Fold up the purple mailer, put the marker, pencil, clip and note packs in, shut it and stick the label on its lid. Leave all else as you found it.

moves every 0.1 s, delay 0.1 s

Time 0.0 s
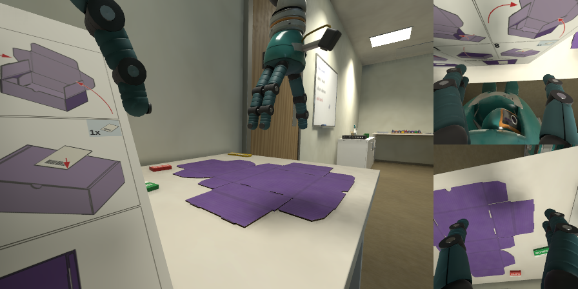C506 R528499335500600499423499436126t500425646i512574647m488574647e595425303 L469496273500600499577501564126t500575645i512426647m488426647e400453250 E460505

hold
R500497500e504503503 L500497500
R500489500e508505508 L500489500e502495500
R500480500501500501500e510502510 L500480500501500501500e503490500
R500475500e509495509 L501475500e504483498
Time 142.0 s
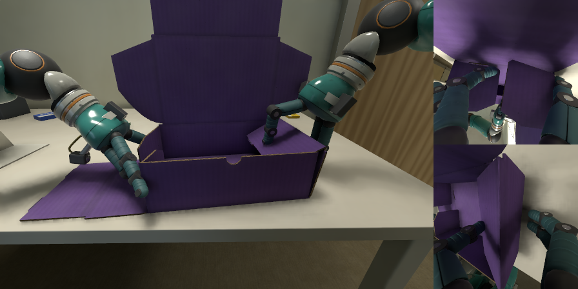C525 R529540330448585505585550518069t500460634i512546647m488546647e614485277 L472546323573568499491511599126t500587639i512478644m488394626e381503267 E500524

R497490494498499505500t500503505i500501500m500501500
R498482495497498510500t500497508i500502500m500502500
R500476499496498514500t500488510i500503500m500503500
R503478501496499515500t500488507
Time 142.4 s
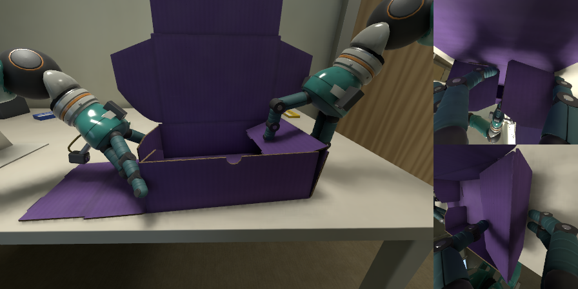C525 R528537328443582502581556518066t500463637i512546647m488546647e616484275 L472546322573568499491511599126t500587639i512478644m488394626e381503267 E500524

R504482502497499514500
R503490502498499509500
R501497501
R500500501499500501500
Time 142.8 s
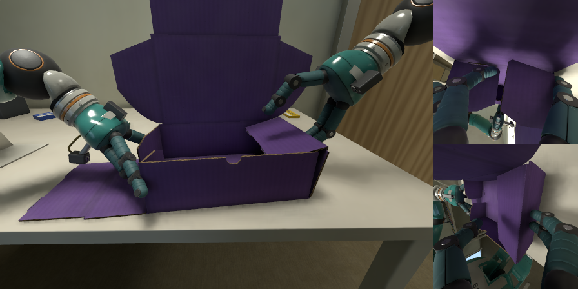C525 R529527328427568497567572516082t500450646i512549647m488549647e619486271 L472546322573568499491511599126t500587639i512478644m488394626e381503267 E500524

R500501501
hold
Rm500499499
Ri500499500
hold
hold
R500502501
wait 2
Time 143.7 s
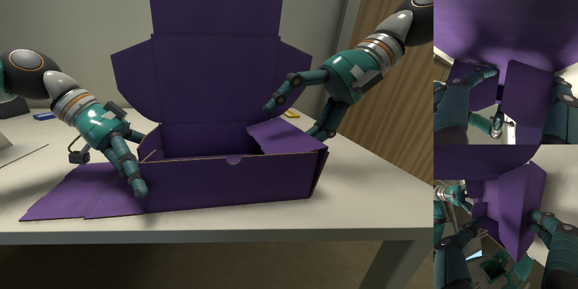C525 R529527328426568497567573516082t500450646i512549647m488549646e619486271 L472546322573568499491511599126t500587639i512478644m488394626e381503267 E500524

Ri500499500
hold
R501502501t500507497i500500499m500491495
R502504502500500501500t500512491i500501500m500487490
R503505502500500502500t500511491i500501500m500491495
R502504502t500508490m500501504
R500505502t500510493i500496500m500498500
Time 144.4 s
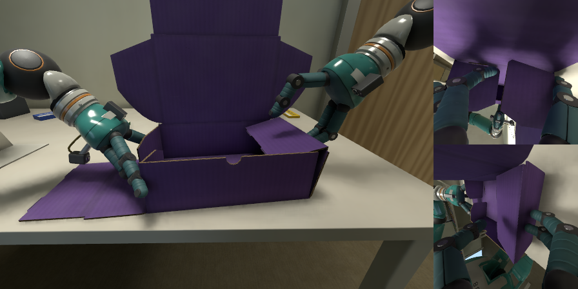C525 R529528328426567497566574516066t500461639i512550646m488539639e619487271 L472546322573568499491511599126t500587639i512478644m488394626e381503267 E500524

R499506501t500506501i500493500m500494498
R499507501t500499506i500494500m500493496
R499507501t500496506
R498507501t500498502i500498500m500496498
